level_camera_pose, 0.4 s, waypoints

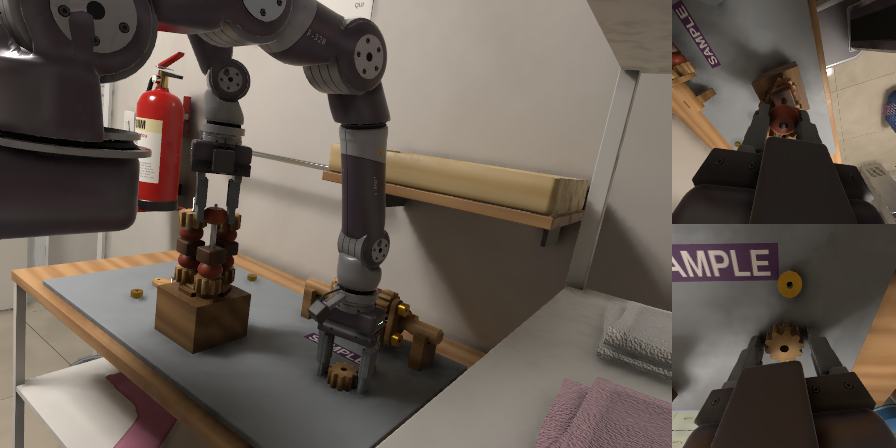R 66 377 676, 0 100 0, 88 0 -47, 65. L -186 158 759, 0 100 0, -93 0 -36, 40. Base. Camera 405, 3 19 98, 99 -14 0
R517594419500600500588500453065 L453540440500600500407500464040 B500500500

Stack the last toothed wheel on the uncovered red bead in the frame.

L453549440500600500407500464037
